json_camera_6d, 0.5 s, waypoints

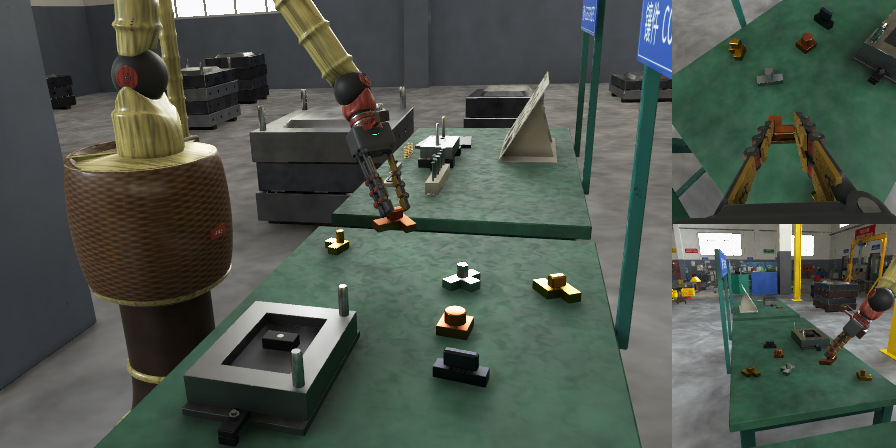R 123 -44 1252, 31 92 -23, -89 20 -41, 33. Camera 501, -5 -94 -33
{"arm": {"position": [0.123, -0.044, 1.252], "rotation": [0.333, -0.335, -0.881, -0.889, 0.199, -0.412], "gripper": 0.033}}

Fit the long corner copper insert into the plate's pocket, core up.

{"arm": {"position": [0.018, -0.004, 1.105], "rotation": [0.625, -0.318, -0.713, -0.661, 0.270, -0.700], "gripper": 0.000}}
